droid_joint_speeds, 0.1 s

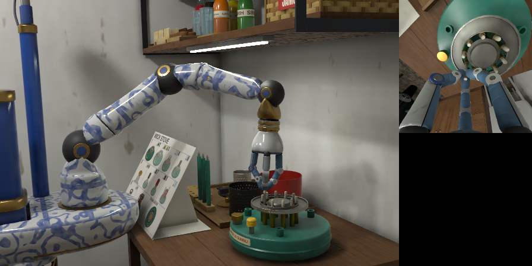R joints 7 50 -49 68 31 79 8, 508 -318 176, -10 -3 -99, 49 -87 -2, 3, tips 0 -9 146, 8 5 146, -8 5 146. Torso joints 532. Base. Camera -107 -1376 500, 37 92 -14, 93 -38 -3

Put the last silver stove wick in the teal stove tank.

[-0.01, 0.08, 0.07, 0.19, 0.05, -0.25, -0.04, 1.00, 0.000, 0.000, 0.000, 0.000, 0.000, 0.000, 0.000, 0.000, 0.000, 0.000, 0.000, 0.000, 0.00]
